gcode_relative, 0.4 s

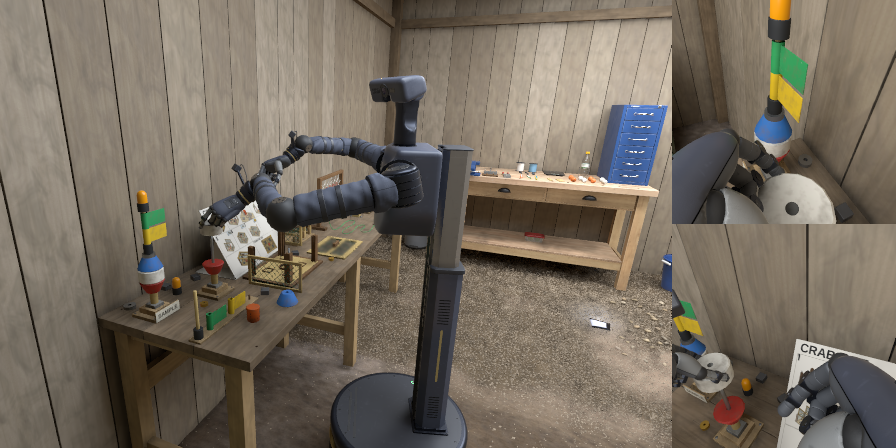R 539 -154 1134, 6 64 -77, 100 -9 0, 22, tips 15 21 125, 15 73 126, 6 44 74, -10 40 66, -22 39 60. L 692 33 1028, 57 -30 -76, -47 -88 -1, 48, tips 15 -4 125, 15 -88 125, 6 -45 63, -10 -42 56, -22 -42 51. Base. Camera 168 1302 1428, 7 -95 -29, -100 -8 2

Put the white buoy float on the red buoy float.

T1 G91 G1 X0.0 Y0.0 Z0.0 A0.0 B0.0 C0.0 S22.0
T2 G91 G1 X1.0 Y-1.0 Z-7.6 A0.0 B0.0 C0.0 S32.6
T2 M100 (thumb) -1.2 0.9 -0.8
T2 M100 (little) -0.4 0.0 -1.0
